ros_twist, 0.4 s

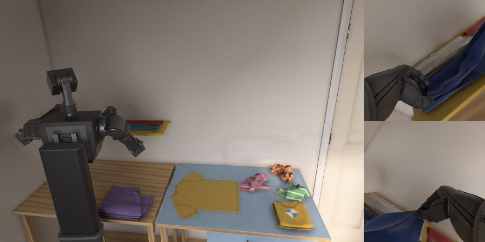R 591 -24 1285, 62 28 -74, 78 -8 62, 0, tips 12 34 105, 17 42 105, 3 39 105, -11 38 102, -23 40 92. L 619 207 1207, 4 -23 -97, -97 24 -10, 24, tips 13 -21 105, 20 -57 105, 5 -58 105, -8 -34 56, -18 -33 50. Base. Camera -1212 -596 1906, 93 2 -36, 1 -100 -5

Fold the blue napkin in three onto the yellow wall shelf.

right_twist: {linear: {x: 0.000, y: 0.000, z: 0.000}, angular: {x: 0.00, y: 0.00, z: 0.00}}
right_gripper: {position: 0.000}
right_thumb: {thumb_x: 0.000, thumb_y: 0.000, thumb_z: 0.000}
right_index: {index_x: 0.000, index_y: 0.000, index_z: 0.000}
right_middle: {middle_x: 0.000, middle_y: 0.000, middle_z: 0.000}
right_ring: {ring_x: 0.000, ring_y: 0.000, ring_z: 0.000}
right_little: {little_x: 0.000, little_y: 0.000, little_z: 0.000}
left_twist: {linear: {x: -0.001, y: -0.001, z: -0.027}, angular: {x: 0.00, y: 0.00, z: 0.00}}
left_gripper: {position: 0.025}
left_thumb: {thumb_x: 0.000, thumb_y: 0.000, thumb_z: 0.000}
left_index: {index_x: 0.000, index_y: 0.000, index_z: 0.000}
left_middle: {middle_x: 0.000, middle_y: 0.000, middle_z: 0.000}
left_ring: {ring_x: 0.000, ring_y: 0.000, ring_z: 0.000}
left_little: {little_x: 0.000, little_y: 0.000, little_z: 0.000}
cmd_vel: {linear: {x: 0.000, y: 0.000}, angular: {z: 0.000}}
